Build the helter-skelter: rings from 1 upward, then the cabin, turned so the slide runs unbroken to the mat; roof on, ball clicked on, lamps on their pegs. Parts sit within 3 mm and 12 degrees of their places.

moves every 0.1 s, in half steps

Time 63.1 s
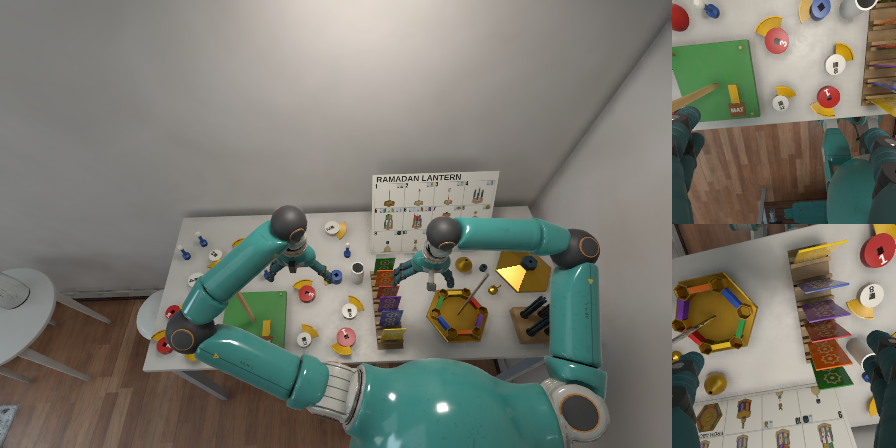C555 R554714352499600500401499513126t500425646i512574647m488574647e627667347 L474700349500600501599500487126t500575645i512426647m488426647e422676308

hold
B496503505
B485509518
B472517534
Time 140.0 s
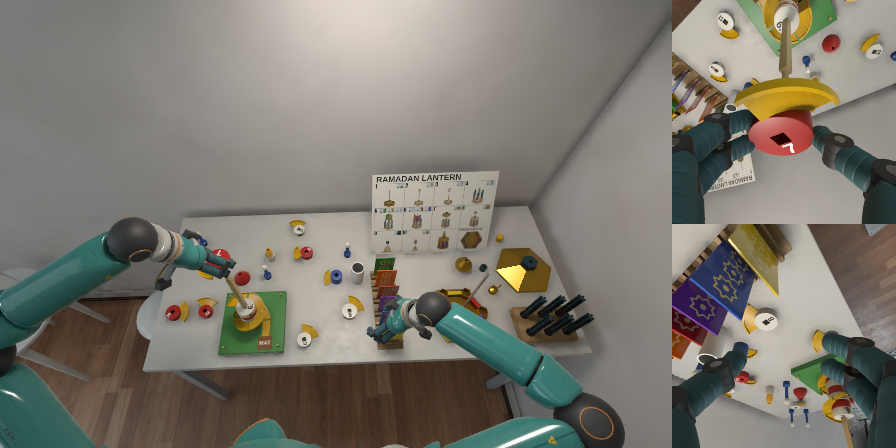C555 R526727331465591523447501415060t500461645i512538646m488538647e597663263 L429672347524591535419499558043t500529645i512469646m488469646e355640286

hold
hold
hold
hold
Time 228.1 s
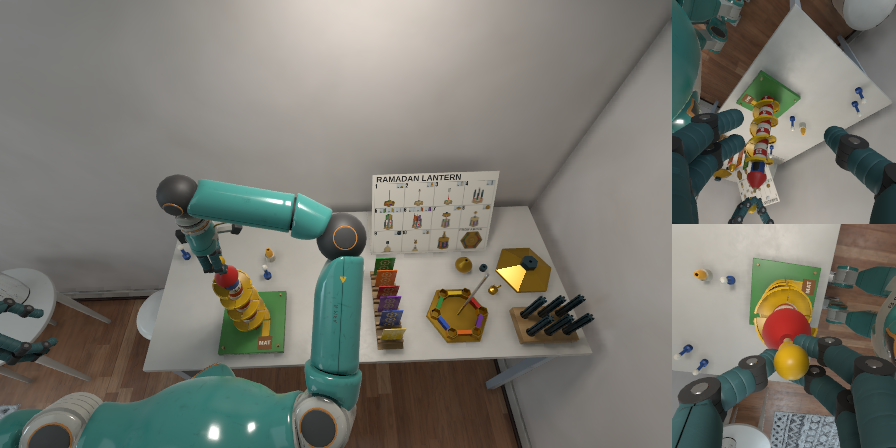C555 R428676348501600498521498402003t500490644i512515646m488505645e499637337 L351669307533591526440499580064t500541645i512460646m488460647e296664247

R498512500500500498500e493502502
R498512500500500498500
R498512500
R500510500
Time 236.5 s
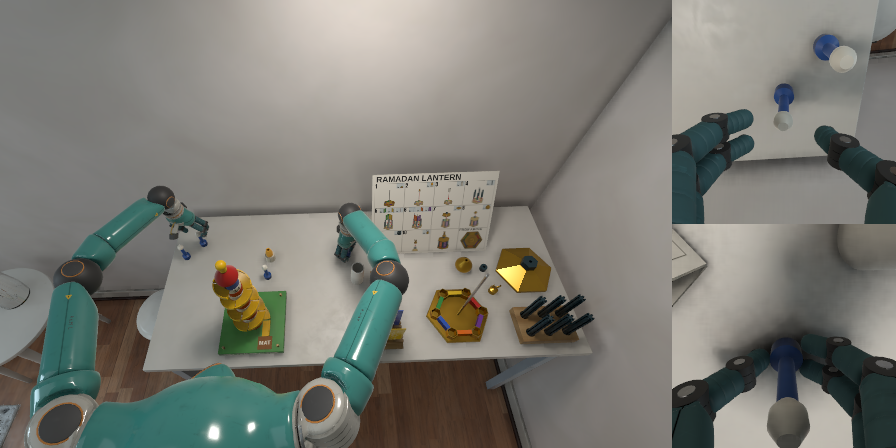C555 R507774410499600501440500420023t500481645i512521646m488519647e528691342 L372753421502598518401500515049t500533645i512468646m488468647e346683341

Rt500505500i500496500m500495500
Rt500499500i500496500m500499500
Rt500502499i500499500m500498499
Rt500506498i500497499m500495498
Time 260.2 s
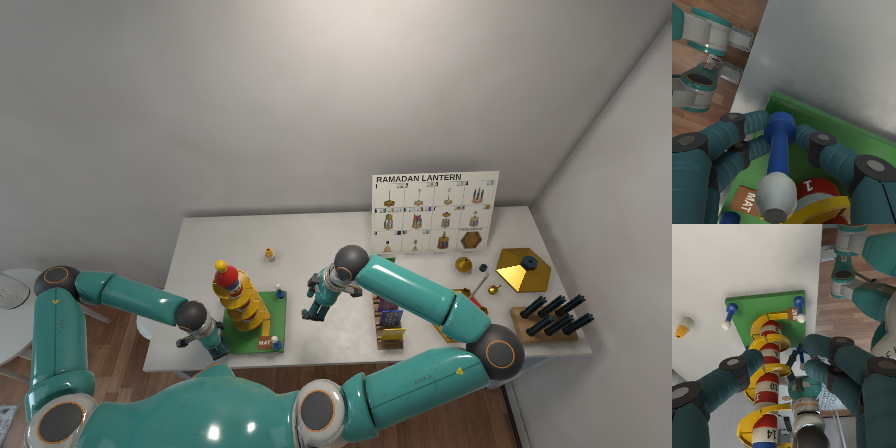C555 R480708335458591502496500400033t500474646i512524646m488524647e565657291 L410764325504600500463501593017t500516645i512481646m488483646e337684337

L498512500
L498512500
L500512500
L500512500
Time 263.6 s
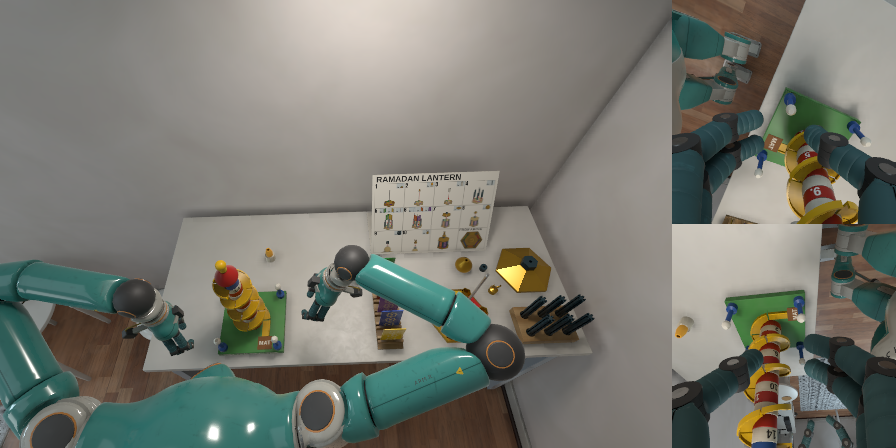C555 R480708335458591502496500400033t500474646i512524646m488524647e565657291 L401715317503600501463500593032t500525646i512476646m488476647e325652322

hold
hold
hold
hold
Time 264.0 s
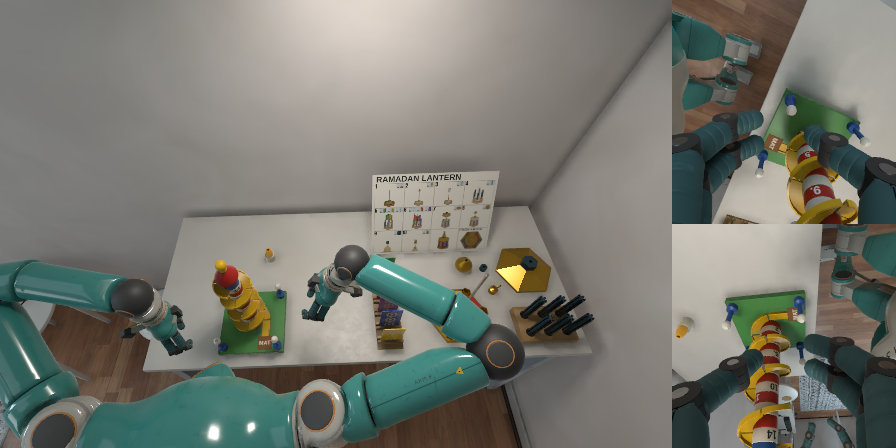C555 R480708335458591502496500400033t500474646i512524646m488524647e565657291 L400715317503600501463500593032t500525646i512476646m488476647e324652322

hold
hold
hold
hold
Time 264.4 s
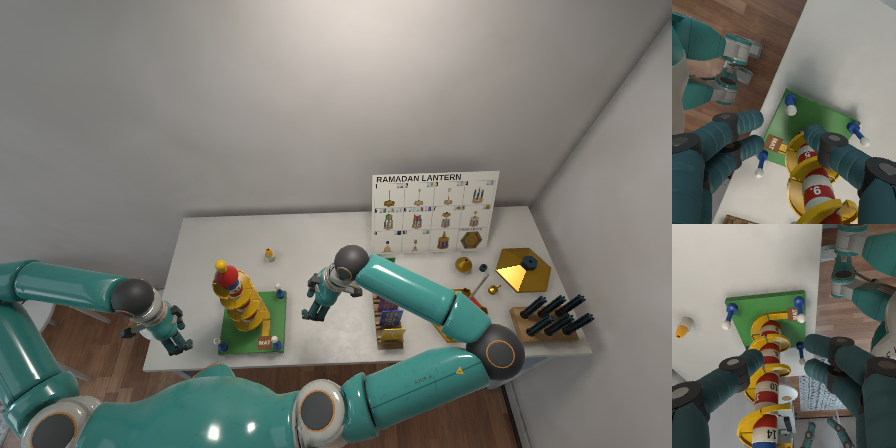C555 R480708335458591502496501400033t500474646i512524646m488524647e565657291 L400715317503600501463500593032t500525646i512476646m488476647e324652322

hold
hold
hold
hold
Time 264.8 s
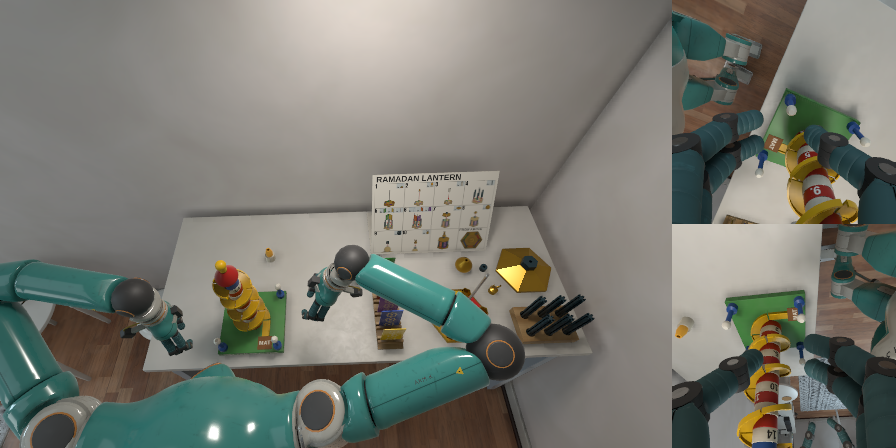C555 R480708335458591502496501400033t500474646i512524646m488524647e565657291 L400715317503600501463500593032t500525646i512476646m488476647e324652322

done
